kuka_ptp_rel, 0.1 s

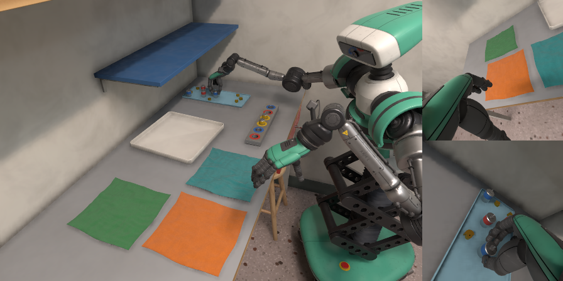R joints 69 40 -7 47 25 -68 7, 674 -584 39, 1 1 -100, 87 -49 0, 23, tips 15 26 125, 24 64 126, 6 63 126, -10 40 66, -22 39 60. L joints 39 70 11 121 72 -98 26, 473 365 223, 0 0 -100, -100 0 0, 96, tips 15 12 123, 21 -106 124, 4 -106 125, -12 -107 122, -28 -104 102. Torso joints 151. Base. Camera 601 972 760, 6 -83 -56, -100 -4 -5

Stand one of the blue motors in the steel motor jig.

R: GRIP(7.8)
